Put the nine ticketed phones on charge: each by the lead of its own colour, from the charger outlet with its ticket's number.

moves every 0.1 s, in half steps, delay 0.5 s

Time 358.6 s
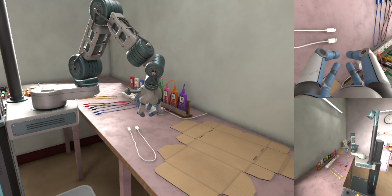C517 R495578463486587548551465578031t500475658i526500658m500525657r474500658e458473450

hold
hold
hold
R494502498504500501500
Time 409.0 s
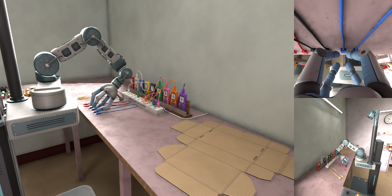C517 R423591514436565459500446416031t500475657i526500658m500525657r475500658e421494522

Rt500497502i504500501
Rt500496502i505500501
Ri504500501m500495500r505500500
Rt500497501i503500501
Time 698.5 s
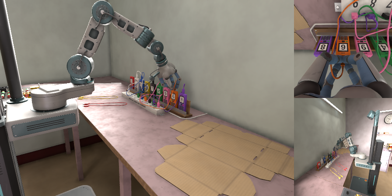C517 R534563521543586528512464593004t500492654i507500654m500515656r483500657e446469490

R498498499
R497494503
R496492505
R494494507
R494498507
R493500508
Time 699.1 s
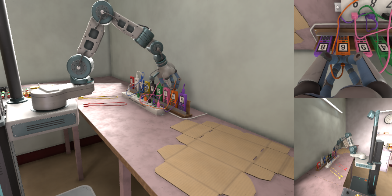C517 R534563521543586528512464593004t500492654i507500654m500515656r483500657e446469490

R495500509
R496506505
R498510501
R500512500
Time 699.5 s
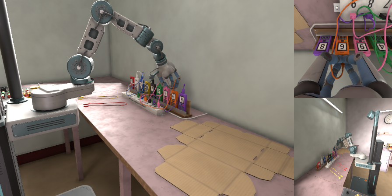C517 R533562521542586527512465593004t500492654i507500654m500515656r483500657e445469490

R500512500
hold
R499512498
hold
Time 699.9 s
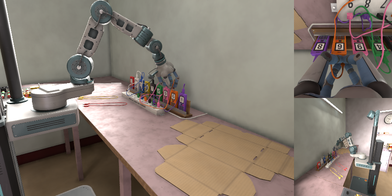C517 R532562523542586527512465593004t500492654i507500654m500515656r483500657e445469491

hold
hold
hold
hold
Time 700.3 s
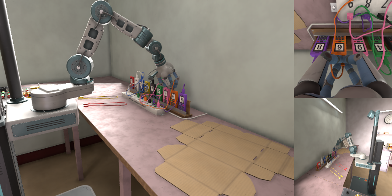C517 R532563523543586528511464593004t500492654i507500654m500515656r483500657e445469491

R500504500
R501496498
R503494497
R506494493
R509496492
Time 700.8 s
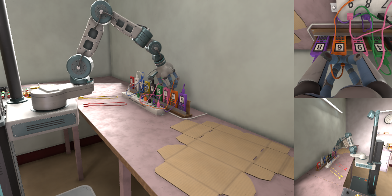C517 R532563523543586528511464593004t500492654i507500654m500515656r483500657e445469491

R509500492
R506504493
R505508497
R502512499
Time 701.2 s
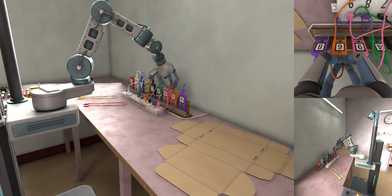C517 R533562523542586527512465593004t500492654i507500654m500515656r483500657e445469491

R500514500
hold
hold
R500510500
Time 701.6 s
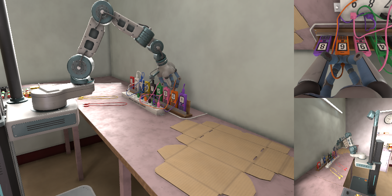C517 R534562521542586527512465593004t500492654i507500654m500515656r483500657e446469490

hold
hold
R500504500
R498496499
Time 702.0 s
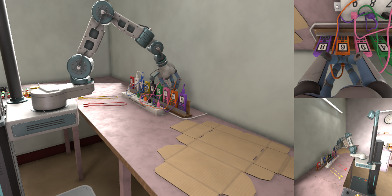C517 R534563521543586528512464593004t500492654i507500654m500515656r483500657e447469490

R499494498
R497494497
R497500497
R497508497
R498512499
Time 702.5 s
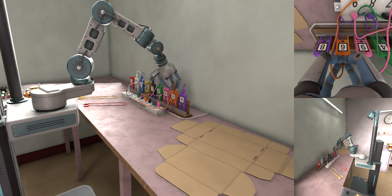C517 R534563521543586528512465593004t500492654i507500654m500515656r483500657e447469490

R498512499
R498512499
hold
hold
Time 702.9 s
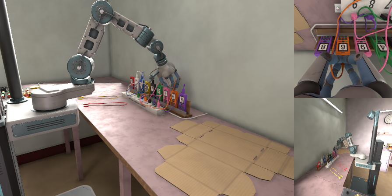C517 R534562520542586527512465593004t500492654i507500654m500515656r483500657e446469490

R498512499
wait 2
R498506499
R498500499
R501496502
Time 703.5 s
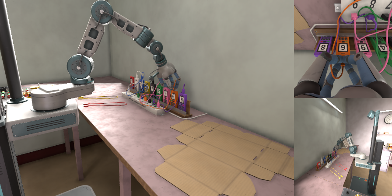C517 R534563520543586528511464593004t500492654i507500654m500515656r483500657e446469490

R505494504
R505498504
R503506503
R501512502
R500514500
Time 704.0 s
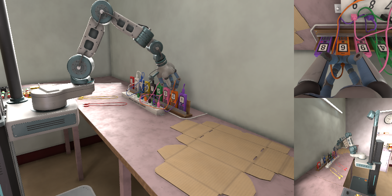C517 R534562520543586528512465593004t500492654i507500654m500515656r483500657e446469490

hold
hold
hold
hold
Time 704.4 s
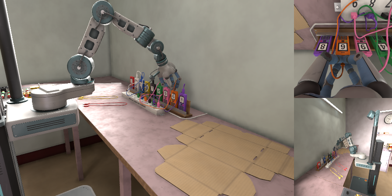C517 R534562521542586527512465593004t500492654i507500654m500515656r483500657e446469490

hold
R500504500
R500498500
R499494502499510502500
R499492504500518500500
R499500504500514500500
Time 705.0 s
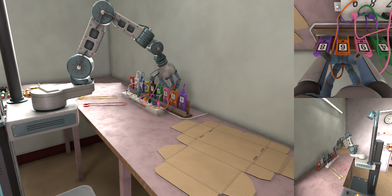C517 R534563521543586528512464593004t500492654i507500654m500515656r483500657e447469490

R500510500500508500500
R501512498500504500500
R498512499
Rm500452455
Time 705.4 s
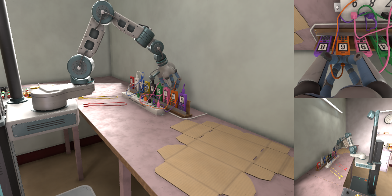C517 R534562521543586526514465592004t500492654i507500654m500515656r483500657e446469490

hold
hold
R499510502
hold
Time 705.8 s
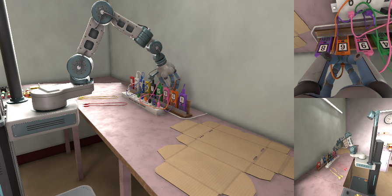C517 R534563521545586523521464591004t500492654i507500654m500515656r483500657e445469492

Rt500528477
R498502499t500528478i460500461m500454457r551500454
R498494499i460500460
R499492502499508502500
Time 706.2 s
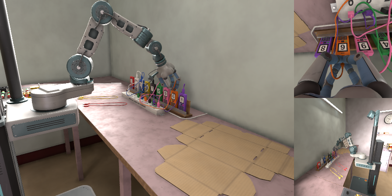C517 R534563521546586523521464591004t500492654i507500654m500515656r483500657e445469492

R499490504500516500500i460500461
R499498504500516500500m500454458r550500454
R500508500500510500500
R500512500t500527478m500455458
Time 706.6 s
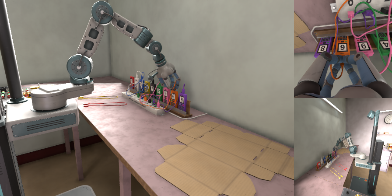C517 R534563521545586523521464591003t500492654i507500654m500514656r482500658e445469492

R500512500
R500512500
hold
Rt500528478m500454458
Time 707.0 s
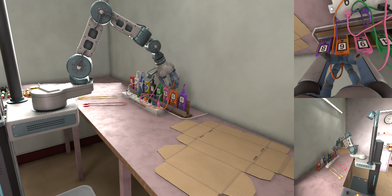C517 R534562522546586519529465589003t500492654i507500654m500514656r482500658e443469494

hold
hold
R498504499
R498498499
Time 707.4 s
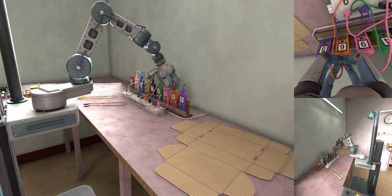C517 R534563522547586519530464588003t500492654i507500654m500514656r482500658e444469494

R501494498499492502500
R501492498500484500500t500527478m500455458
R503500497500484500500i461500461
R501508498500490500500
R500512500
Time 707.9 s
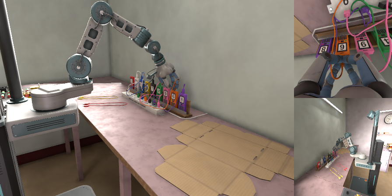C517 R534563522547586519530464588003t500492654i507500654m500514656r482500658e444469494

R500512500t500528478i460500461m500454457r551500453
R500512500e502506507
hold
R498510499499500502500
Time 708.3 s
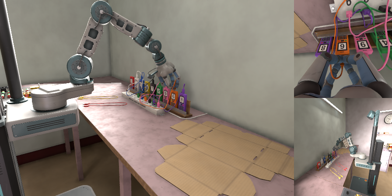C517 R534562521545586522523465591003t500492654i507500654m500514656r482500658e444469492

hold
hold
R500506500499492502500m500454458
R501504498499486502500r551500454
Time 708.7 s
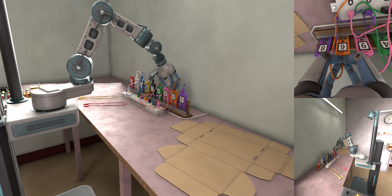C517 R534563521546586523521464591003t500492654i507500654m500514656r482500658e445470493

R501504498499492502500
R498504499499504502500
R497504503499518502500
R499504504500526500500t500527478m500455458
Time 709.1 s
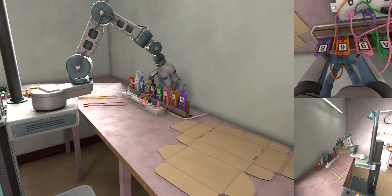C517 R534563521546586523521464591003t500492654i507500654m500514656r482500658e445470493

R499504504500514500500r550500454
R498506499499496502500
R497512497499488502500
R495520496499492502500t500528478m500454457r551500453
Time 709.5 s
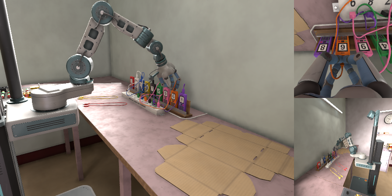C517 R534563521544586525517464592003t500492654i507500654m500514656r482500658e445470492

R495522496499496502500
hold
R498520499
hold
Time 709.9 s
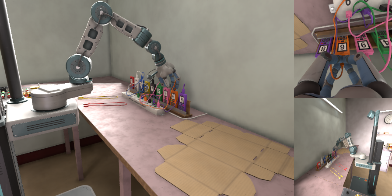C517 R534563521546586521525464590003t500492654i507500654m500514656r482500658e444470494

Rm500454458
R496520499
hold
hold
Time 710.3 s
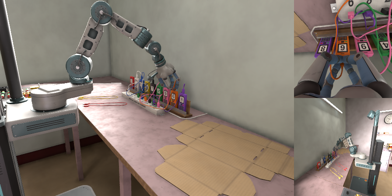C517 R534563521546585524521464591003t500492654i507500654m500514656r482500658e445469493

Rr551500454
hold
hold
R496522499m500455458
